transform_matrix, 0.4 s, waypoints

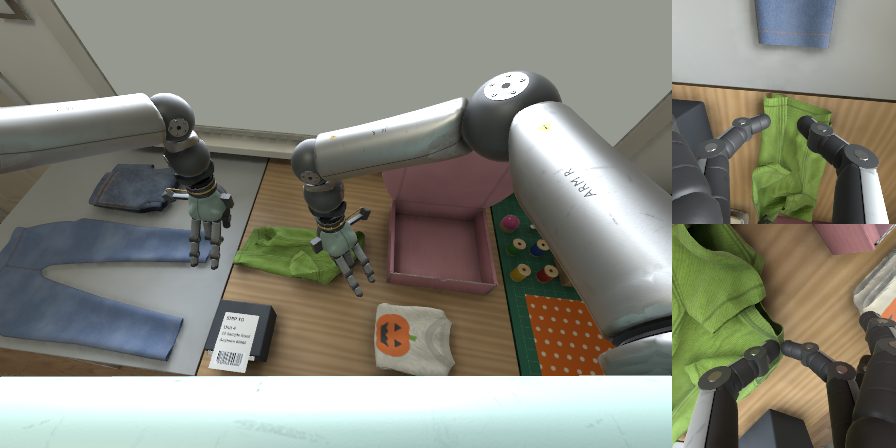R 439 -14 76, -18 -16 -97, -74 -63 24, 0, tips 0 -13 143, 23 77 145, 0 4 143, -23 86 142. L 514 278 112, -8 2 -100, 99 -15 -8, 25, tips 0 22 145, 23 -103 129, 0 -21 146, -23 -101 130. Base. Head 0 57. Camera 126 2 748, 54 0 -84, 0 -100 0
right matrix: 0.646 -0.741 -0.184 0.439 -0.763 -0.626 -0.160 -0.014 0.003 0.244 -0.970 0.076; gripper: 0.000; thumb: 0.000 -0.013 0.143; index: 0.023 0.077 0.145; middle: 0.000 0.004 0.143; ring: -0.023 0.086 0.142
left matrix: 0.150 0.985 -0.082 0.514 0.989 -0.149 0.018 0.278 0.006 -0.084 -0.996 0.112; gripper: 0.025; thumb: 0.000 0.022 0.145; index: 0.023 -0.103 0.129; middle: 0.000 -0.021 0.146; ring: -0.023 -0.101 0.130
base: 0.000 0.000 0.000
head: -0.001 0.999

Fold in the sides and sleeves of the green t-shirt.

right matrix: 0.458 -0.864 -0.208 0.434 -0.889 -0.444 -0.112 -0.032 0.005 0.236 -0.972 0.072; thumb: 0.000 0.000 0.137; index: 0.023 0.078 0.145; middle: 0.000 -0.013 0.134; ring: -0.023 0.089 0.139
left gripper: 0.026; middle: 0.000 -0.020 0.146; ring: -0.023 -0.103 0.129
